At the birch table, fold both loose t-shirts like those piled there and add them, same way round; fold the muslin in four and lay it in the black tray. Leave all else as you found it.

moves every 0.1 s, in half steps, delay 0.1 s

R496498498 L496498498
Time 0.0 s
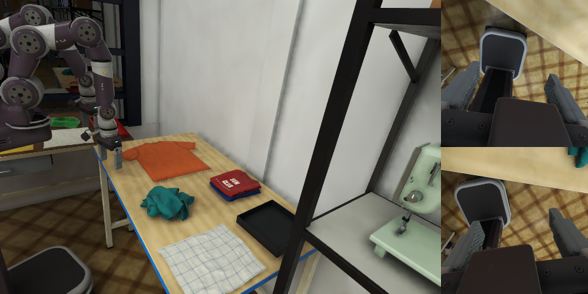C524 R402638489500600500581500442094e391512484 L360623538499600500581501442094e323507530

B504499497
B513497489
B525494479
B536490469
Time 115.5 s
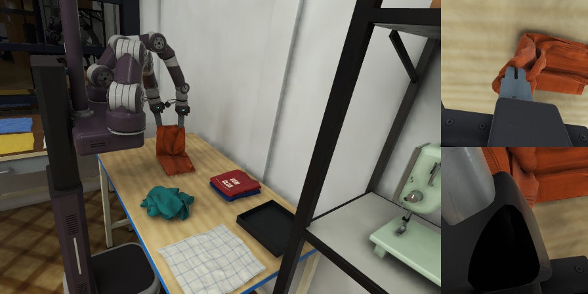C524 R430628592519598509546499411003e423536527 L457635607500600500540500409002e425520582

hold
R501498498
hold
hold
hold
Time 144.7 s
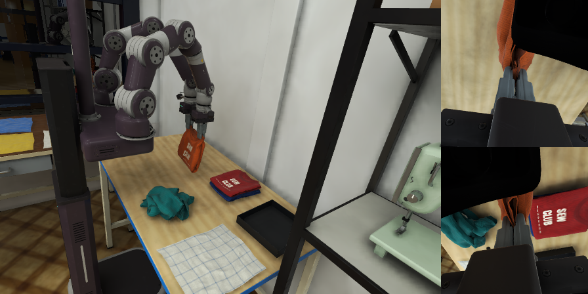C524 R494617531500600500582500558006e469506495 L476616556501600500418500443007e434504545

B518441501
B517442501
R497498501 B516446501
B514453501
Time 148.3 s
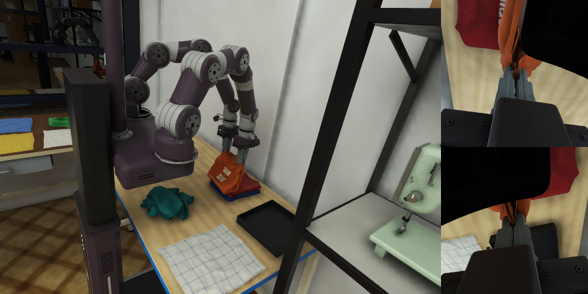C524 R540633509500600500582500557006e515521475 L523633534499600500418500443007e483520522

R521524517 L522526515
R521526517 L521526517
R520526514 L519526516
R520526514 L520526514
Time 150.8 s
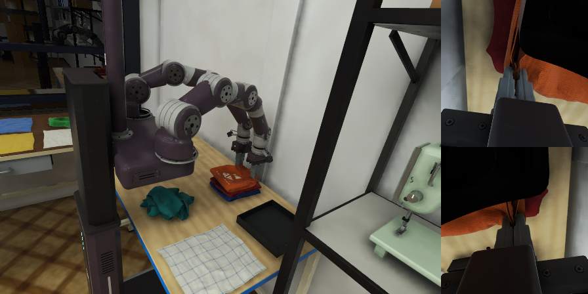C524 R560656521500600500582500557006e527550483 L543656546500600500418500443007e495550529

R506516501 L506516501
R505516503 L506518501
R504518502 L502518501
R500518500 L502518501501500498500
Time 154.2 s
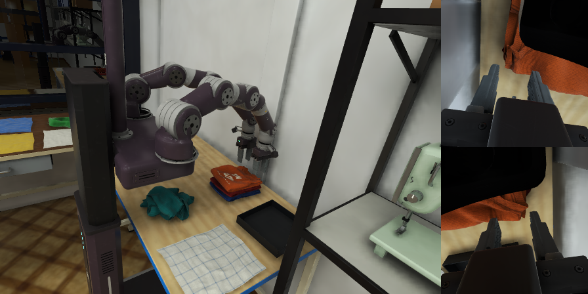C524 R565650525500600500582500557043e529550483 L548651550500600500418500443043e496550531

R493480488 L484480501
R487462476 L469462501
R483456470 L462454500
R483456470 L462456500
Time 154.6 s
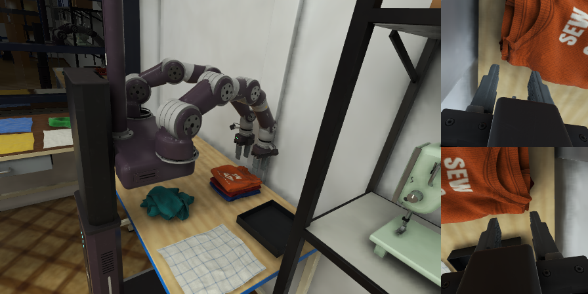C524 R564645521500600500582500557043e528545482 L544646550500600500418500443043e494544531

R485456471 L464458501
R488460474 L468460502
R493476483 L479474501
R496492494498500499500
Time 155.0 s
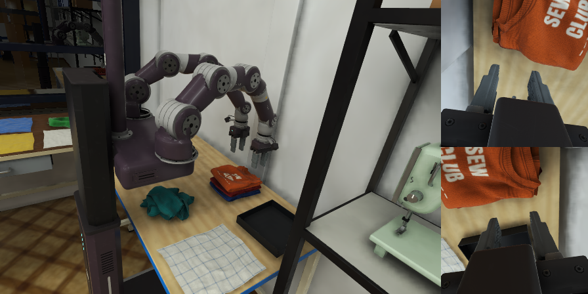C524 R561637516500600501582500557043e526533478 L537637550500600500418500443043e489533531

hold
hold
hold
B493500500
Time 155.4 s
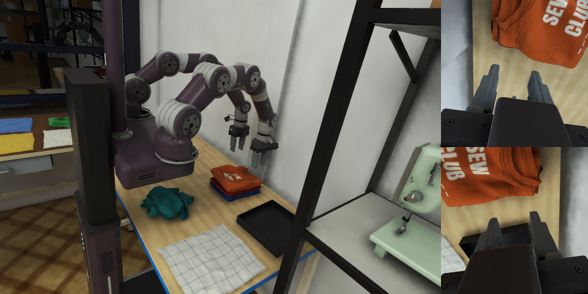C524 R561637515500600500582500557043e526533477 L537637550500600500418500443043e489532531

B482501500
B470501500
B459501499
B449501499
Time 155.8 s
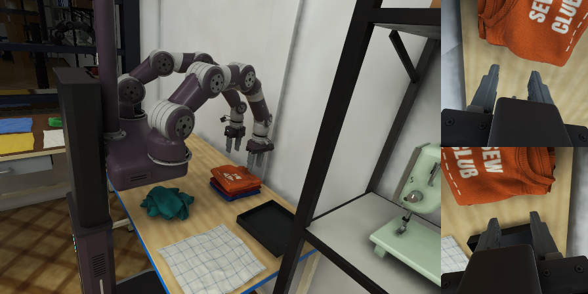C524 R551637509500600500582500557043e515532470 L527637544500600500418500443043e478531524

B443502500
B439502500
B438502499
B440502499
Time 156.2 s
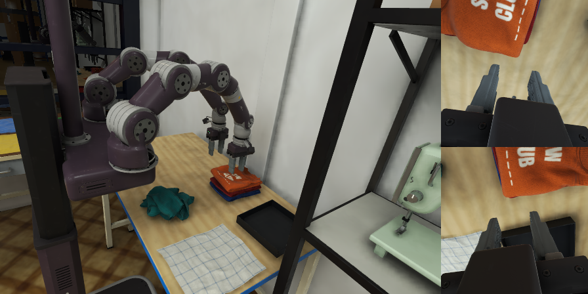C524 R531637496500600500582500557043e499532460 L507637531500600500418500443043e462531513

B443502500
B450502500
B460501500
B470501500
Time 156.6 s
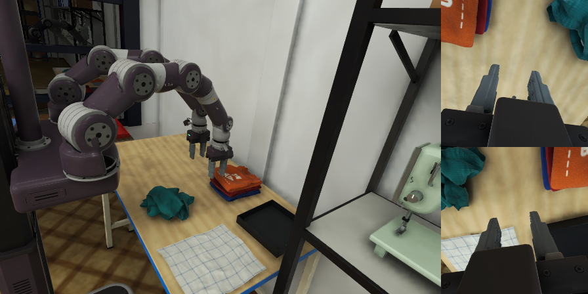C524 R511636483500600500582500557043e478533446 L487636518500600500417500444043e441532500

B482501500
hold
hold
R490506498500500500497 B500500500
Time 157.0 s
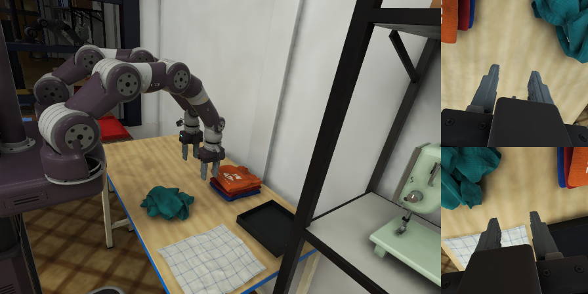C524 R505636479500600500582500557043e470533442 L481636514500600500417500444043e434532495

R472510489501500498500
R454512480504500495496
R447516477504500495492
R449526478503500495500
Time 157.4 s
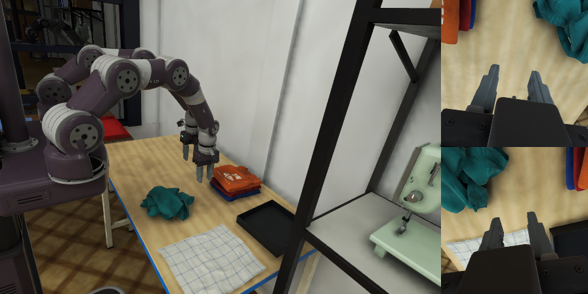C524 R499640477502600502583497556032e468530441 L481636514500600500417500444043e434532495

R455532483502500496497
R459532485504500497500
R458534482504498495497
R460536481505500494500
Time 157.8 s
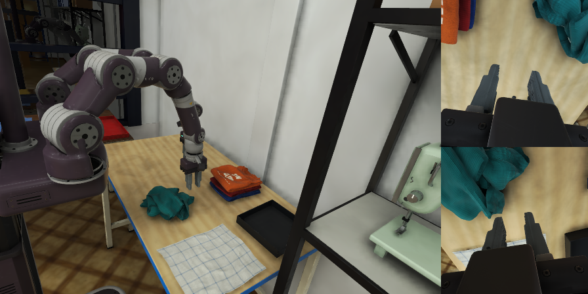C524 R489647473505600504582493557026e463530442 L482637515500600500417500444043e434532495

R462538482506500492500
R471534486505500494500
R480526491503500495500
R489514495
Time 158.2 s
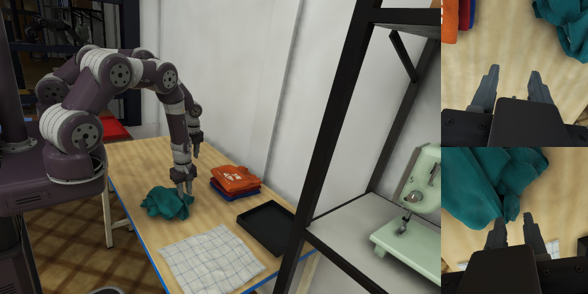C524 R482655470510599507582487556026e460534443 L481637514500600500417500444043e434532495

R495502497500500500497
hold
hold
hold
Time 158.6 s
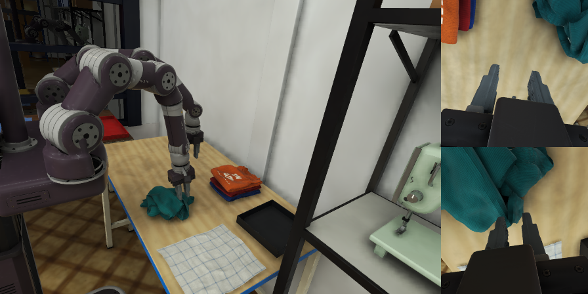C524 R481656470511599507582487556023e459535443 L481637514500600500417500444043e434532495

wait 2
R500504500
R499512502
R499514502
R497516501
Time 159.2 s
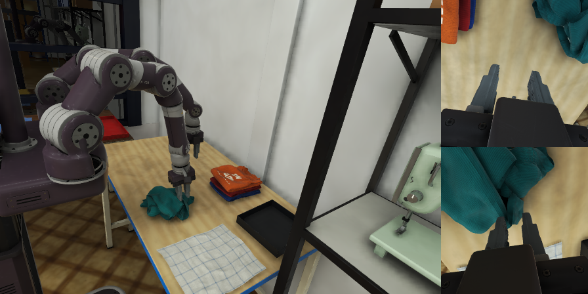C524 R481658470511599507582487556023e459537443 L481637514500600500417500444043e434532495

R497518501
R497516501
R497514501
R497512501
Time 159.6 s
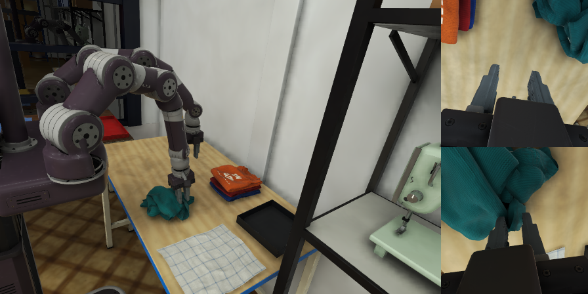C524 R481662471511599507582487556023e460540444 L481637514500600500417500444043e434532495

hold
R498500499
hold
hold
R498498499501500498492
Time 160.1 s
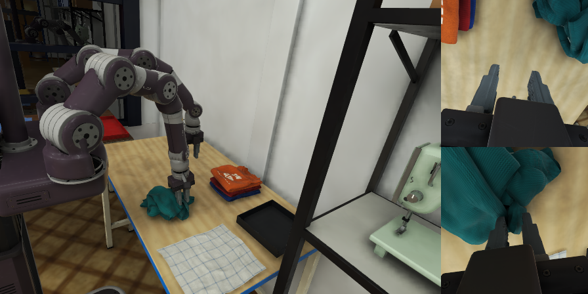C524 R481664471511599507582487556023e460542445 L481637514500600500417500444043e434532495

hold
hold
hold
R498500499500500500492
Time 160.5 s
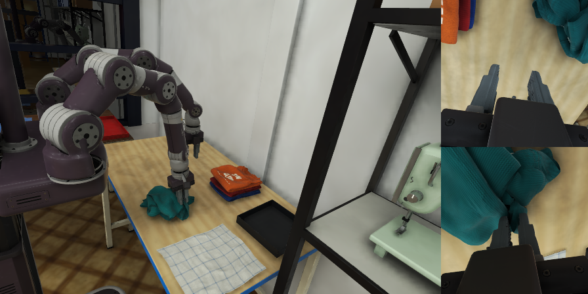C524 R481664471512599508581486556015e459542444 L481637514500600500417500444043e434532495

hold
R498498499500500500504
hold
R499498497500500500495
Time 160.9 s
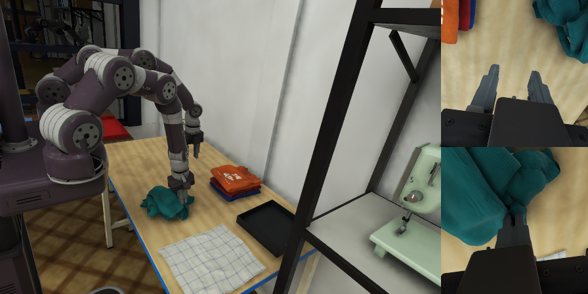C524 R481664471511599508581486556005e459542445 L481637514500600500417500444043e434532495

hold
hold
hold
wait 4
R501494498
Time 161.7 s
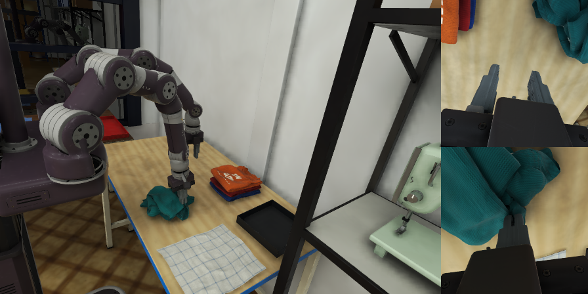C524 R481664471511599508581486556002e459542444 L481637514500600500417500444043e434532495

R505488498
R509484500
R511480501
R512480499
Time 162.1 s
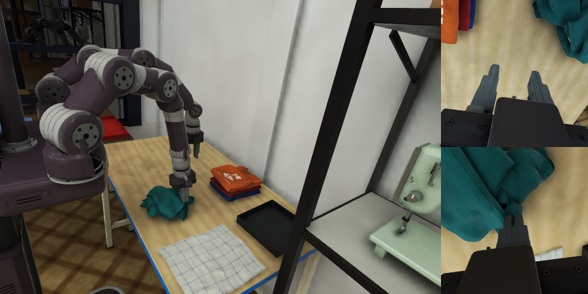C524 R483661471511599508581486556002e460540444 L481637514500600500417500444043e434532495

R513482502
R509484500
R507486499
R504490500
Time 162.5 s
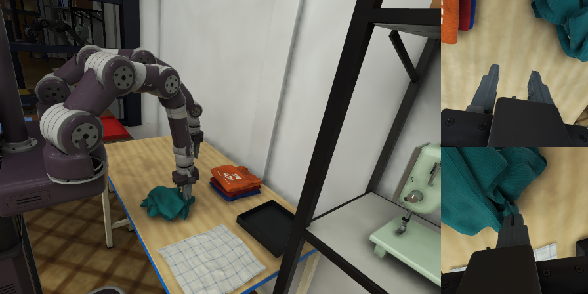C524 R485658471511599508581486556002e461537444 L481637514500600500417500444043e434532495

hold
hold
hold
R504496497501500503500 L497500492
R510494494504500506500 L496502485498500499497
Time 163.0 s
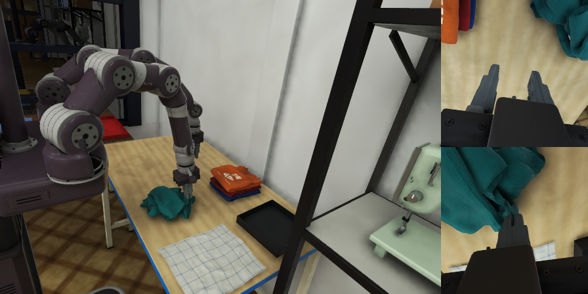C524 R486657471511599508581486556002e462537443 L481637514500600500417500444043e434532495

R518492491504500511500 L496504471497500496500
R523490489504498515500 L494506462495500496500
R525488490507498517500 L494508457495500497500
R525490490509500518500 L495508454493500497500
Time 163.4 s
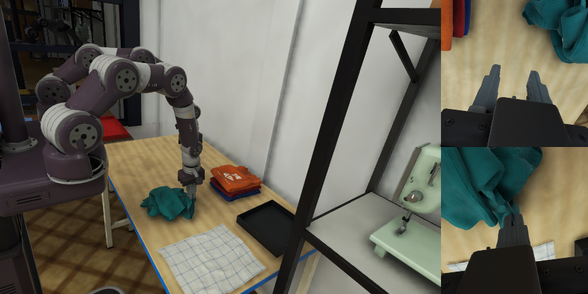C524 R490655470503599510582491556002e468536441 L481638509502600498417500444040e433531493

R525490490509498518500 L494510453493500497500
R522488491507498517500 L495510455495500496497
R520490492507500512500 L495510455495500496500
R518492491506500507500 L495510455493500497500
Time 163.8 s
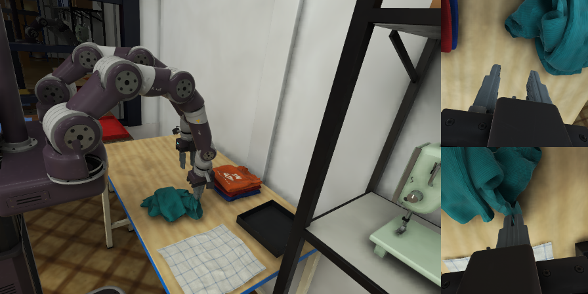C524 R496653468490598516582499557002e474537435 L480640499504600494418500443037e434530489

R518492491505500504500 L497510454493500497500
R518492491505500504500 L496510456495500497500
R518492491507500503500 L498510457495500496500
R515494492507500503500 L497512454494500495497
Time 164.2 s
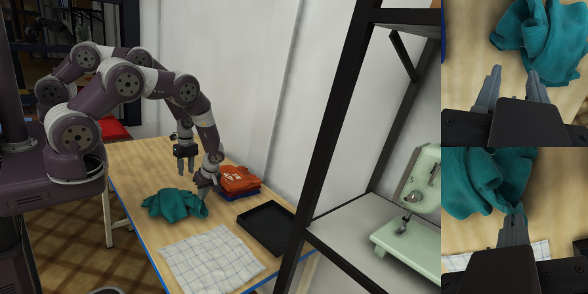C524 R500652466485597521582501557002e478538431 L479643489507599490418500443037e434530485

R513494491505500504500 L497512454494500495500
R512494493505500504500 L498510457495500497500
R510496494505500503500 L498512457495500497500
R507496494505500503500 L499512460495500496500
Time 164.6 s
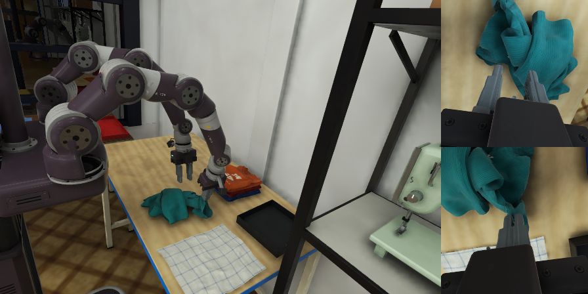C524 R504651464482595525582501557002e480539427 L479646479509599486418500443034e435532481

R504496495504500502500 L500506471495500496500
R502496496502500501500 L499502484
R498498499 L499500493
hold
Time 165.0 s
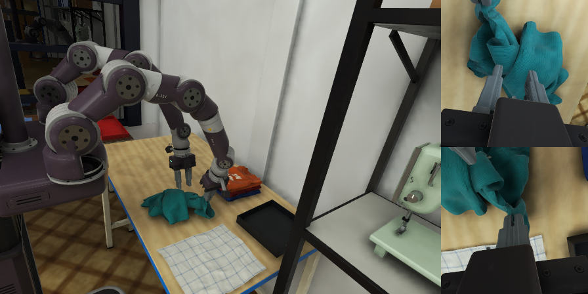C524 R505651463481594528582500557002e482540426 L480648473512598483418500443034e435533478

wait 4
R496498500
hold
hold
hold
R498496499 L496498500
L494496504
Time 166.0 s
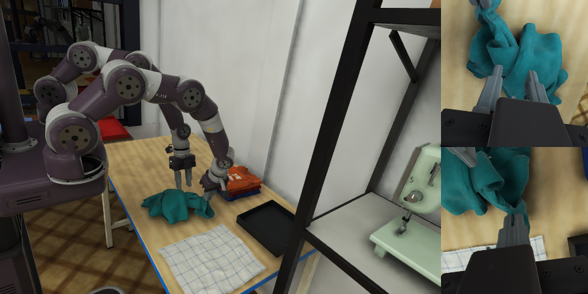C524 R505651463481594528582500557002e481540426 L480648473512598483418500443034e435533478

R497494501 L492490507
R497490501496500498500 L484484515502500501500
R495488502495500497500 L478478523503500504503
R492482503494500495500 L471468533
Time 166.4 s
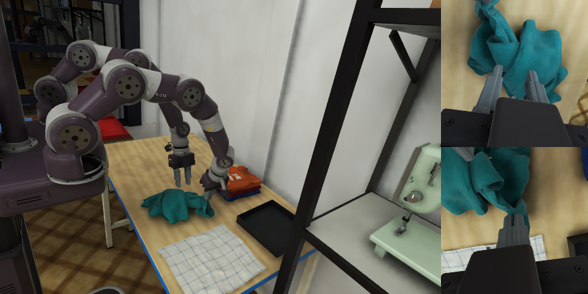C524 R505650463481594527582500557002e481539426 L478646474512598484418500443034e434531479

R492476503494500495500 L466464539504500502500
R488470506492500494500 L462464544505500503500
R488466507489498495500 L459464545505500504503
R488462507492498494500 L458468546505500504500
